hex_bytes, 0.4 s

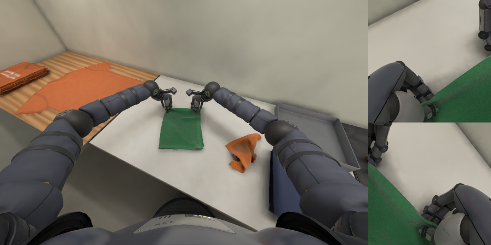R 63 549 530, -15 97 -17, -22 14 97, 3, tips 18 39 123, 24 58 125, 4 57 125, -13 53 122, -28 54 109. L -87 548 540, 15 97 -18, -22 -14 -96, 2, tips 14 -40 123, 16 -58 125, 3 -56 125, -12 -51 122, -28 -53 109. Base. Head 0 52. Camera 567, 0 78 62, 100 0 0

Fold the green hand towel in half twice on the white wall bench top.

8307DE71480D8437FFFFF80080080080080080080080080080080080080080080082A82072180D83B80FFFF800800800800800800800800800800800800800800800800800800800800
